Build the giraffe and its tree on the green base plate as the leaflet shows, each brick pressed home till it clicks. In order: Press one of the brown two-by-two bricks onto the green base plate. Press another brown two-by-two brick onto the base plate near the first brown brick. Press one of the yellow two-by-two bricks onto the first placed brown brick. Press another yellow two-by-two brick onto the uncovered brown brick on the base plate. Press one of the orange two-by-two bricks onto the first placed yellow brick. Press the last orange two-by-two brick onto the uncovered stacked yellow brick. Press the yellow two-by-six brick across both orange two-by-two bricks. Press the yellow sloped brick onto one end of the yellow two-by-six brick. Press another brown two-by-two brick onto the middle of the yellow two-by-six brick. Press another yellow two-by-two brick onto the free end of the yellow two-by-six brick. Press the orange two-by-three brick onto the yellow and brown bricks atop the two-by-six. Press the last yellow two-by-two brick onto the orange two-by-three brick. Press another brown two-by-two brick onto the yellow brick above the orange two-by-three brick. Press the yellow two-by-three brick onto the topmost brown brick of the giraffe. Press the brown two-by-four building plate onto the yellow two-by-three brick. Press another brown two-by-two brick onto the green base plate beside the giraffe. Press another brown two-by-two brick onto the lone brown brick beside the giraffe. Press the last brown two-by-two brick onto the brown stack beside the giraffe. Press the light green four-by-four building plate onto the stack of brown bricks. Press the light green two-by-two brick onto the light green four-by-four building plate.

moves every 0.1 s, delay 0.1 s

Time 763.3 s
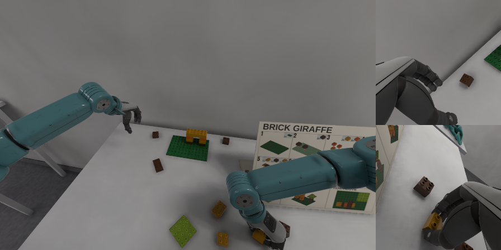C542 R553638280500600500581500442026t515526624i521566625m504566625e593559289 L441604370499600500479500402056t515489624i521418626m504418626e391562288 E502542

hold
R500495500
R500490500
R500483500
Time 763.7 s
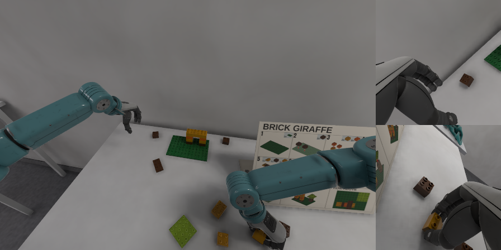C542 R553637280500600500581500442026t515526624i521566625m504566625e593559289 L441604370499600500479500402056t515489624i521418626m504418626e391562288 E502542

R499480501501501500500
R494486509505503500500
R489494517509506501500
R487498519511508501500e492495506
